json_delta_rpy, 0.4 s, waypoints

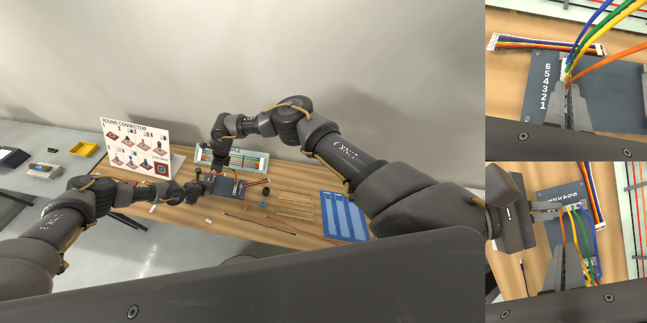R 567 47 177, 7 20 -98, 94 -33 0, 2. L 572 107 50, 60 -27 -75, -41 -91 0, 5. Base. Camera 120 -11 831, 59 -8 -80, -14 -99 0

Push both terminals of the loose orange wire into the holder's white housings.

{"right": {"position": {"x": 2.0, "y": 1.0, "z": -0.8}, "rotation": {"roll": 0.0, "pitch": 0.1, "yaw": 0.0}, "grip": 0.00}, "left": {"position": {"x": -0.6, "y": 0.2, "z": -1.0}, "rotation": {"roll": 0.6, "pitch": 1.2, "yaw": -0.2}, "grip": 0.00}, "base": {"forward": 0.1, "left": 0.0, "turn_left": 0.0}}
